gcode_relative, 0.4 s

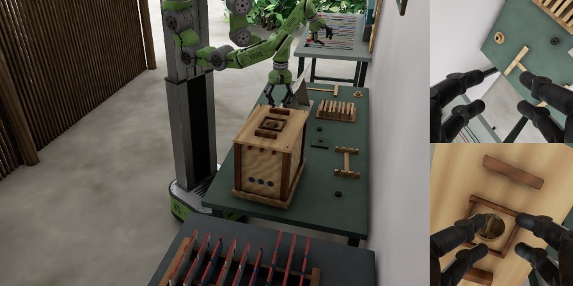R 599 -128 380, 0 -1 -100, 70 71 0, 29, tips 19 -22 146, 18 23 147, -18 23 147, -18 -23 147. L 328 664 400, 26 51 -82, -39 -73 -57, 36, tips 18 26 146, 18 -26 146, -18 -26 146, -18 26 147. Base. Camera 1437 -1290 1085, -62 58 -54, 70 71 -4

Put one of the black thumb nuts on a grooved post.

T1 G91 G1 X0.5 Y-0.4 Z-0.3 A0.0 B0.0 C0.0 S29.7
T2 G91 G1 X0.5 Y-0.1 Z-0.1 A0.0 B0.0 C0.0 S36.1
M100 (base) 33.6 -20.5 10.0
